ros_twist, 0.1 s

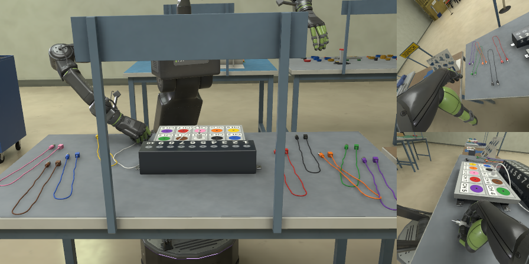R 260 -279 -1, -41 31 -86, 60 80 0, 0, tips 18 35 105, 19 57 108, 7 44 66, -10 41 59, -21 39 53. L 406 382 346, 0 0 -100, -100 0 0, 96, tips 15 12 123, 21 -106 124, 4 -106 125, -13 -107 122, -28 -104 102. Base. Camera 1785 -620 530, -89 34 -31, 36 93 -2

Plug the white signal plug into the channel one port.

right_twist: {linear: {x: 0.039, y: 0.023, z: 0.175}, angular: {x: -0.06, y: -0.33, z: 0.17}}
right_gripper: {position: 0.000}
right_thumb: {thumb_x: -0.005, thumb_y: -0.019, thumb_z: 0.020}
right_index: {index_x: -0.004, index_y: 0.016, index_z: 0.020}
right_middle: {middle_x: 0.000, middle_y: 0.000, middle_z: -0.009}
right_ring: {ring_x: 0.000, ring_y: 0.003, ring_z: -0.013}
right_little: {little_x: -0.003, little_y: 0.006, little_z: -0.010}
left_twist: {linear: {x: 0.000, y: 0.000, z: 0.000}, angular: {x: 0.00, y: 0.00, z: 0.00}}
left_gripper: {position: 0.096}
left_thumb: {thumb_x: 0.000, thumb_y: 0.000, thumb_z: 0.000}
left_index: {index_x: 0.000, index_y: 0.000, index_z: 0.000}
left_middle: {middle_x: 0.000, middle_y: 0.000, middle_z: 0.000}
left_ring: {ring_x: 0.000, ring_y: 0.000, ring_z: 0.000}
left_little: {little_x: 0.000, little_y: 0.000, little_z: 0.000}
cmd_vel: {linear: {x: 0.000, y: 0.000}, angular: {z: 0.00}}
